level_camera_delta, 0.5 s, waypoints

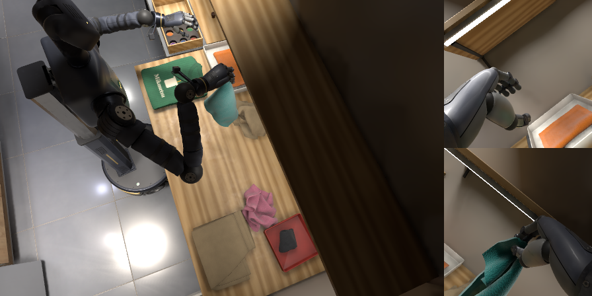R 82 894 600, 49 79 38, 63 -62 48, 0, tips 18 46 121, 23 57 126, 5 56 125, -13 50 122, -27 52 109. L -76 1058 957, 71 70 3, -70 71 -3, 52, tips 15 -13 125, 21 -80 125, 4 -81 125, -13 -81 122, -28 -83 110. Base. Camera 2136, 7 95 32, 100 -7 0

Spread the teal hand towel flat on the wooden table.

R499500501t503531481i497476489m500489495r500500500l500501500 L499500501500500500501t500500500i500500500r500501500l500500500 B470498570
